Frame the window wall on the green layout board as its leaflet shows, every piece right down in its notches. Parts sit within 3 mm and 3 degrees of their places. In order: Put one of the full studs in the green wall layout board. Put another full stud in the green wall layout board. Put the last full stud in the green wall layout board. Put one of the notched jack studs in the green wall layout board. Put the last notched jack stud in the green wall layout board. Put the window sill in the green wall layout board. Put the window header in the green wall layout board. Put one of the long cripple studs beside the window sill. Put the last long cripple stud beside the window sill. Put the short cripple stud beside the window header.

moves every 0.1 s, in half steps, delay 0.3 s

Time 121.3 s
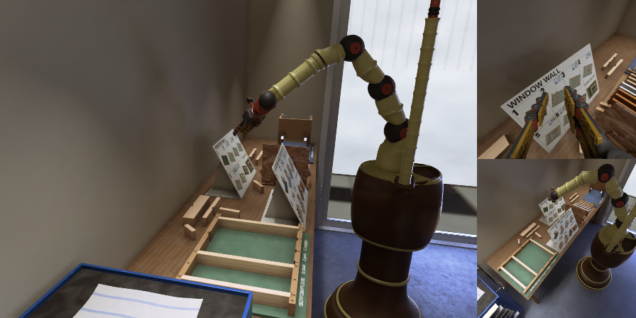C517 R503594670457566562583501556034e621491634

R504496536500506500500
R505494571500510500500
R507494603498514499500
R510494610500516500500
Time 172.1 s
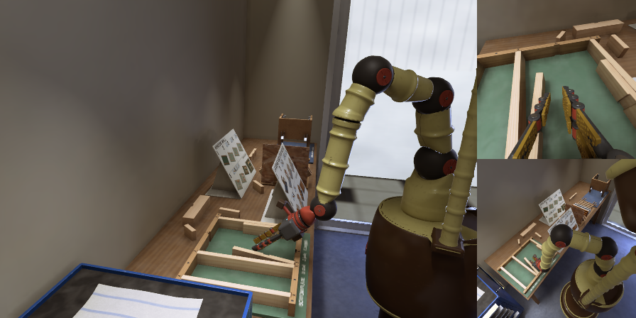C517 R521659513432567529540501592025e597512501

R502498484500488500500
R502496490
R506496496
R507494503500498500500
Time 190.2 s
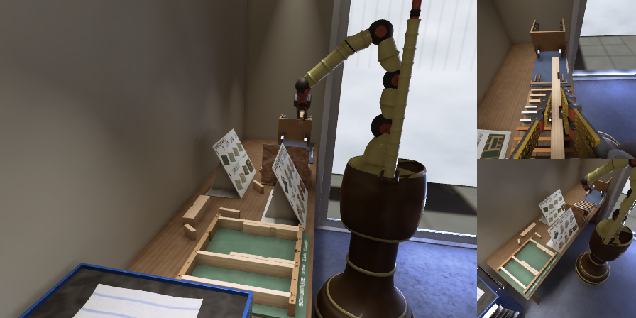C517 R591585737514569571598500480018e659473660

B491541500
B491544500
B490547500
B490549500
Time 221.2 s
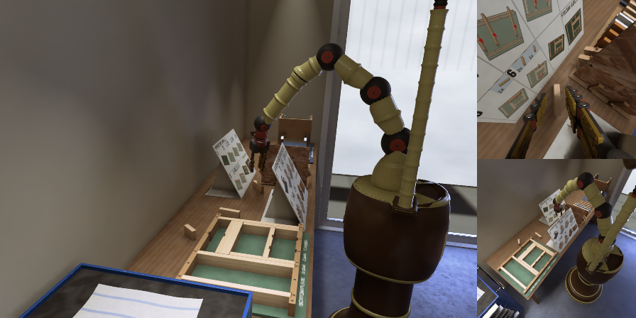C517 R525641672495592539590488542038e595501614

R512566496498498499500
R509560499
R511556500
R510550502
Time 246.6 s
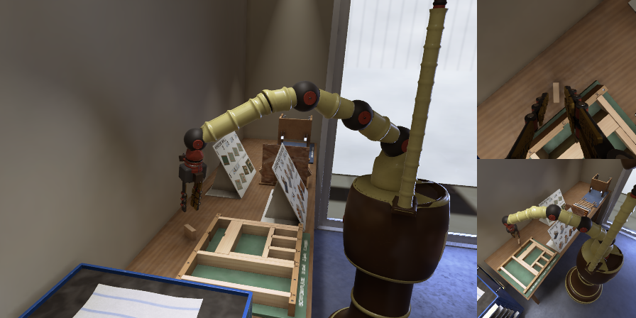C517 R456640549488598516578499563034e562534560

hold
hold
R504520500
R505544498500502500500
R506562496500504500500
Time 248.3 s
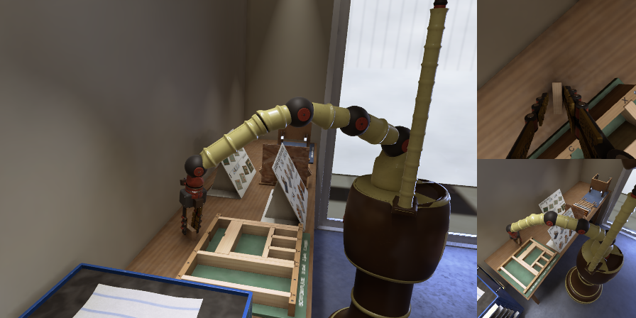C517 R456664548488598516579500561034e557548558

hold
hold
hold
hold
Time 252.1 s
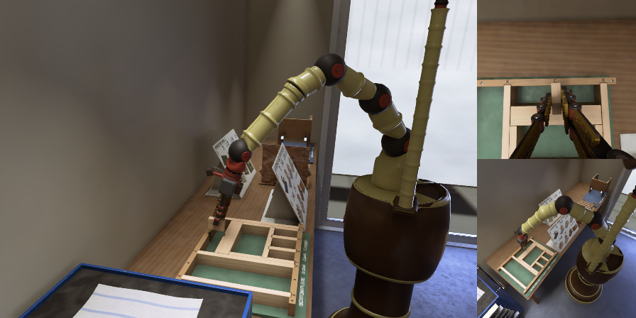C517 R484645534472596506520500598018e580510555

R504504500
R504508500
R504508500497502501500
R503506499
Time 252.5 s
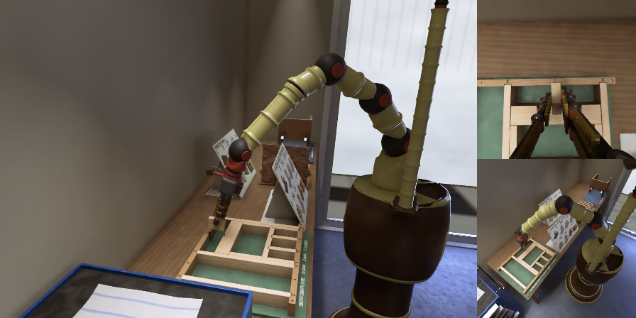C517 R484645534472596506520500598018e581510555

R504506502
R504506500498500504500
R504506500500500506500
R504502495501504507500
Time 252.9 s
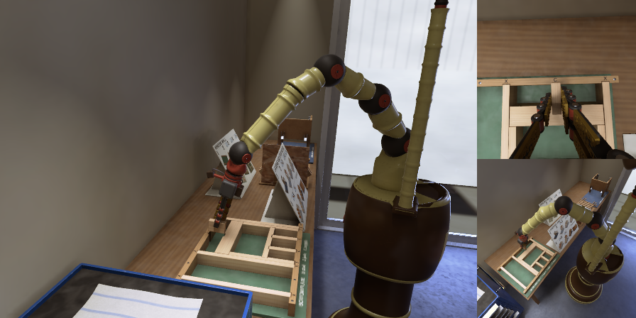C517 R485647533472596505521501598018e580511555

R506502492502506505500
R506500492502502505500
R510500498501494503500
R508504501498494495500
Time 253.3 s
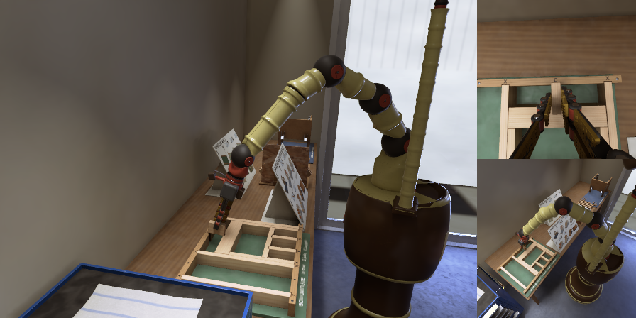C517 R485649533469595505522502598018e580512555

R503506503495498485500
R500508506494504482500
R501506509495510485500
R503504508497508492500
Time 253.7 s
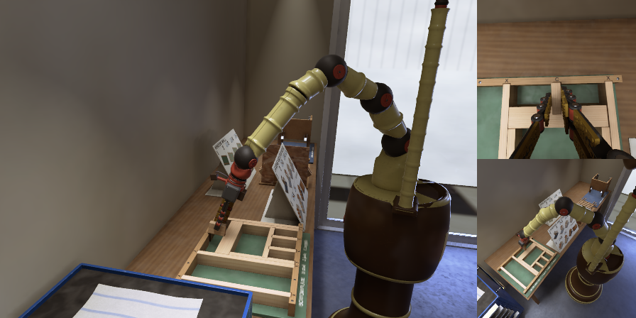C517 R485649532468594505521501598018e581511554

R503502503500502496500
R501506503501496498500
R502508501501496498500
R500504500499498497500
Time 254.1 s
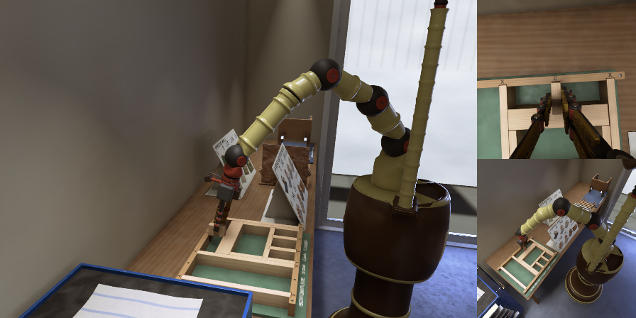C517 R485651533478597503525502597018e577515555

hold
hold
hold
hold
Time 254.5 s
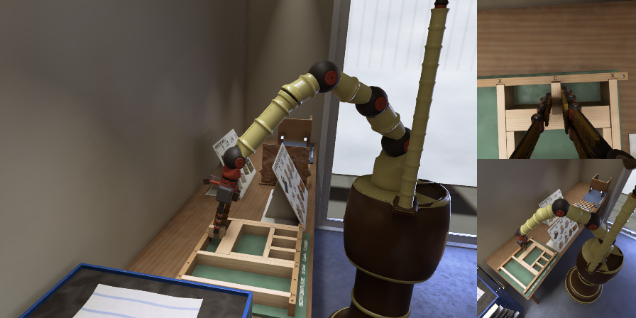C517 R484653533480598503523502597018e575517555

hold
R501494503
hold
hold
hold
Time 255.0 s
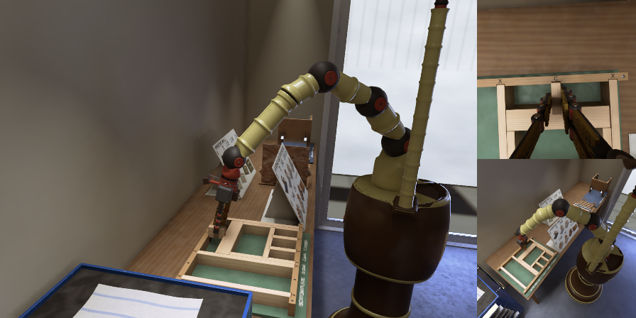C517 R484653533480598503523502597018e575516555

R502510501501500503500
R503524499
R503532499
R503528499
R506516500
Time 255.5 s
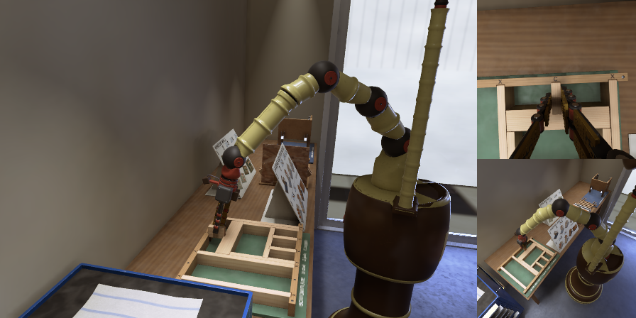C517 R484654533479598503523502597018e575518555

R509504499
hold
R504496500
R504500502
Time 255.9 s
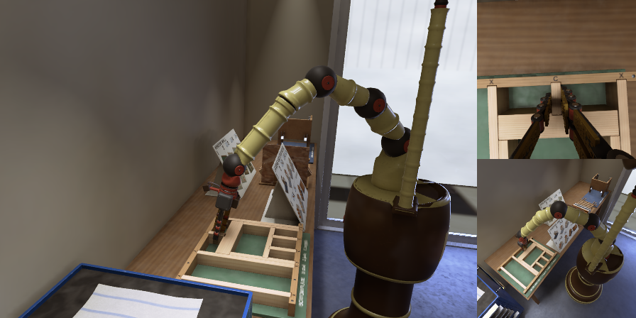C517 R484660533479598503523502597018e573520554

R502502501500500500512
hold
R502496501
hold
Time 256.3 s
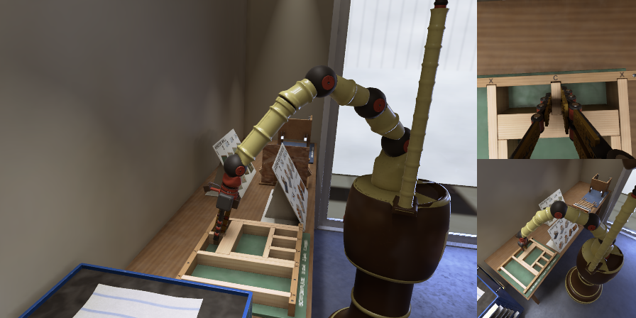C517 R484660533479598503523502597018e573521554

hold
hold
hold
hold
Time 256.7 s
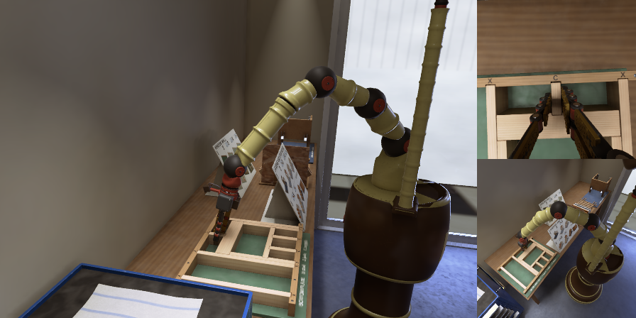C517 R484661533479598503523502597025e573521554

hold
R502468501
R504438502500500500540
R512412498500500500540
R528410496500500500540
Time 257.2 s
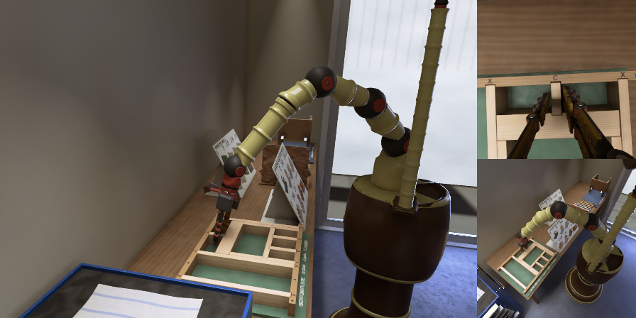C517 R484660533479598503523502597030e573521554

R545414491500500500540
R560422486500500500540
R570430484501500498540
R569432485501500498540
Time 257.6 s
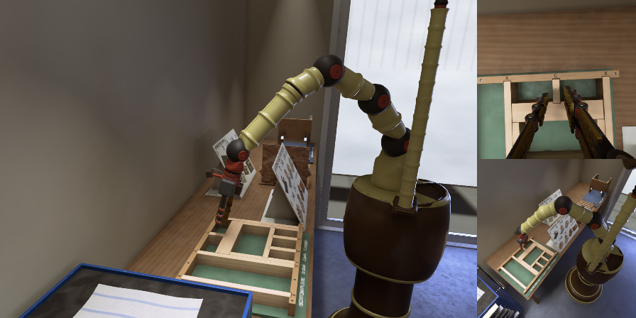C517 R489642532478597503523502597040e582508556

R564434488501500498540
R559438488501500498534
R545452491
R531468493
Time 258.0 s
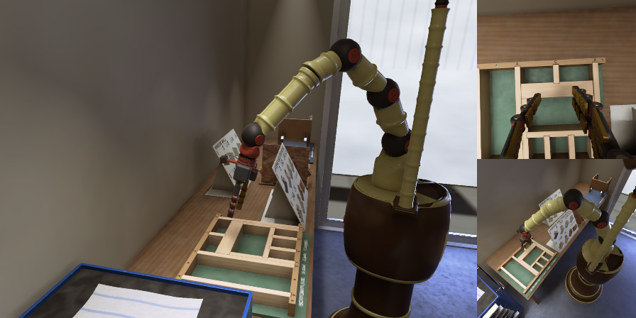C517 R501630529478597503523502597071e592498556

R516484498
R507492499
hold
hold
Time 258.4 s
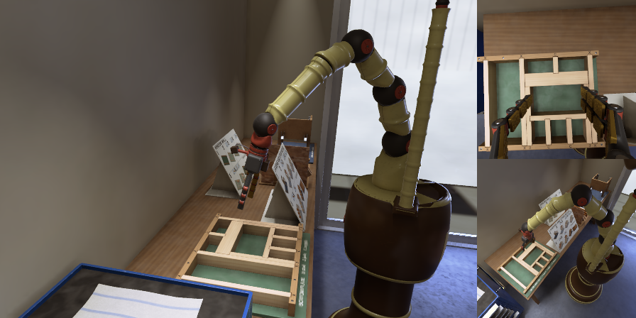C517 R509622528478598504523501597100e601491557

hold
hold
hold
hold
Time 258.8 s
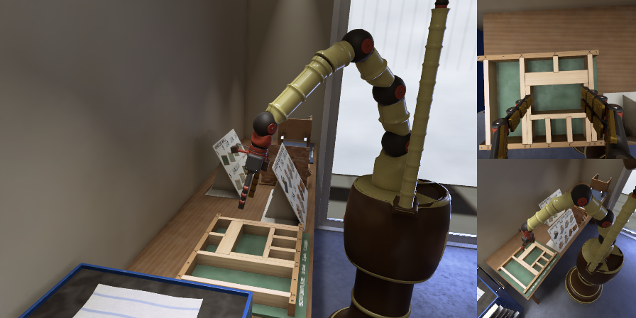C517 R509622527479598504523501597100e602491557

hold
hold
hold
hold
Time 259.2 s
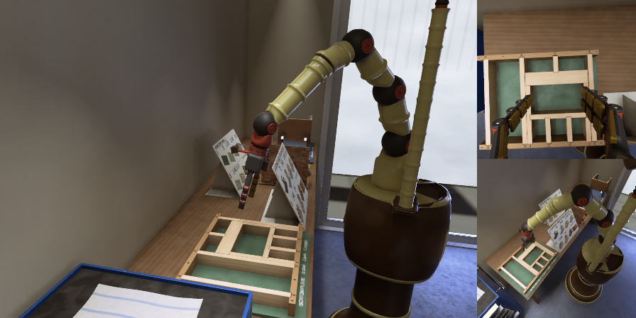C517 R509622527479598504523501597100e602491557

hold
hold
hold
hold
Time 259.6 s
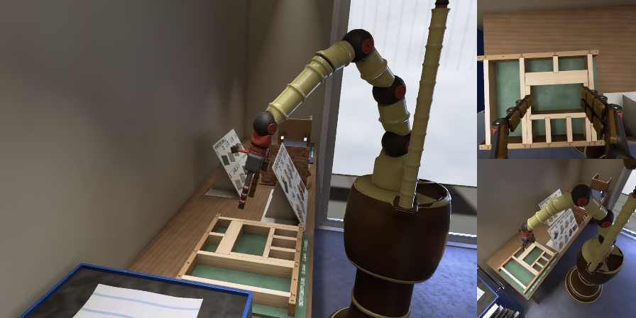C517 R509622527479598504523501597100e602491557

done
